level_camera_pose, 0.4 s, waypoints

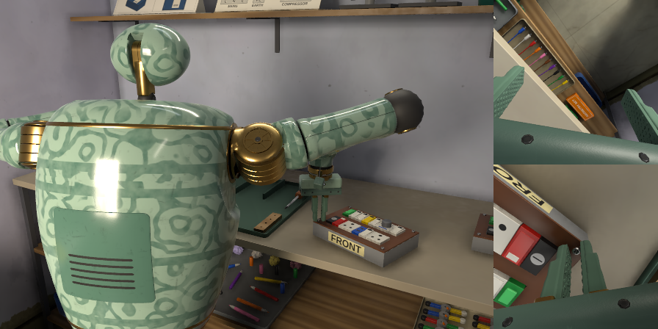R 197 534 1138, 0 100 0, -100 0 -3, 12. L -497 470 1287, 0 100 -1, -98 0 -19, 110. Base. Camera 595, -1 31 95, 100 2 0
R549634535500600500400500497012 L376618572500600499402500481110 B500500500

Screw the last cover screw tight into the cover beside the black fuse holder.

R549634535500600500441500419012
